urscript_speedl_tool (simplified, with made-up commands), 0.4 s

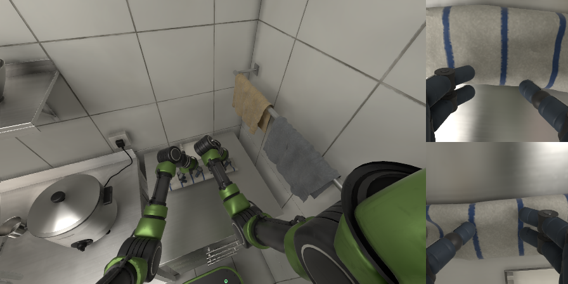R 31 783 511, -1 100 5, -94 0 -34, 45, tips 0 -32 146, 12 30 147, -12 31 147. L -114 783 459, -2 100 5, 94 0 34, 45, tips 0 32 146, 12 -31 146, -12 -30 147. Base. Head -20 48. Camera 1115, 0 75 67, 100 0 0

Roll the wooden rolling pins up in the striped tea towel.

right: speedl(in_tool([0.012, -0.001, 0.033, 0.00, 0.00, 0.00]), a=5)
right: rq_move(163)
right: set_thumb([0.000, 0.000, 0.000])
right: set_index([0.000, 0.000, 0.000])
right: set_middle([0.000, 0.000, 0.000])
left: speedl(in_tool([-0.014, 0.001, 0.033, 0.00, 0.00, 0.00]), a=5)
left: rq_move(163)
left: set_thumb([0.000, 0.000, 0.000])
left: set_index([0.000, 0.000, 0.000])
left: set_middle([0.000, 0.000, 0.000])
set_base([0.000, 0.000, 0.000])
set_head([0.00, 0.00])
